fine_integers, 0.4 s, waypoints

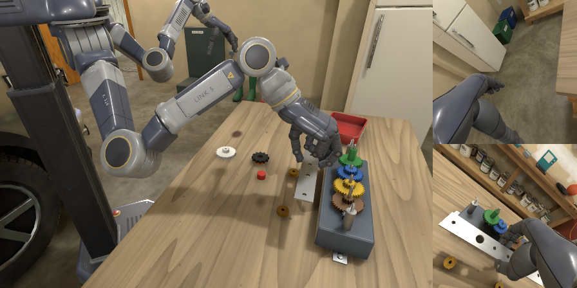R 486 -559 110, 3 -3 -100, 74 -67 4, 27, tips 15 25 124, 24 67 126, 6 67 125, -10 42 56, -22 42 51. L 541 133 187, 0 0 -100, -100 0 0, 96, tips 15 12 123, 21 -106 124, 4 -106 125, -13 -107 122, -28 -104 102. Base. Camera 174 -912 429, 25 81 -53, 95 -32 -5
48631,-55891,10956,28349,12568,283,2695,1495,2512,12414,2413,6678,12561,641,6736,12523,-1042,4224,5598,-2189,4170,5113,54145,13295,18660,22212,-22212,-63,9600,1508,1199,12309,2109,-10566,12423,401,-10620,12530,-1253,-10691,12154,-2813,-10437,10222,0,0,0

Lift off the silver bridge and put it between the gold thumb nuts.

46090,-53538,4597,28395,12587,122,1275,1607,4224,12014,2271,5724,12304,618,5931,12229,-1016,4215,5597,-2132,4120,5160,54171,13336,18645,22214,-22211,-35,9600,1508,1199,12309,2109,-10567,12423,401,-10620,12530,-1253,-10691,12154,-2813,-10437,10222,3,-21,2
